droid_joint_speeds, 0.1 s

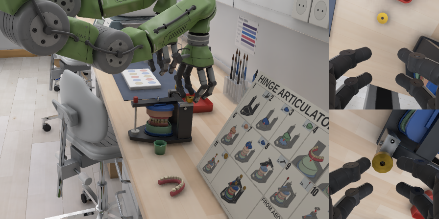R joints -25 15 39 57 123 143 30, 532 15 998, 0 0 -100, -48 88 0, 31, tips 19 -24 147, 18 23 146, -18 23 146, -18 -23 146. L joints 2 -23 95 31 134 129 -119, 492 211 1015, 0 0 -100, 33 -94 0, 31, tips 18 24 147, 18 -23 147, -18 -23 147, -18 24 146. Torso joints 823. Base. Camera 150 -924 1396, 27 87 -41, 96 -28 4

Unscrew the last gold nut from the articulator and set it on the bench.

[0.07, 0.09, -0.34, 0.36, -0.15, 0.23, 1.91, 0.75, 0.000, 0.000, 0.000, 0.000, 0.000, 0.000, 0.000, 0.000, 0.000, 0.000, 0.000, 0.000, 0.00, 0.00, 0.00, 0.00, 0.00, 0.00, 0.00, 0.75, 0.000, 0.000, 0.000, 0.000, 0.000, 0.000, 0.000, 0.000, 0.000, 0.000, 0.000, 0.000, 0.000, 0.000, 0.000, 0.00]
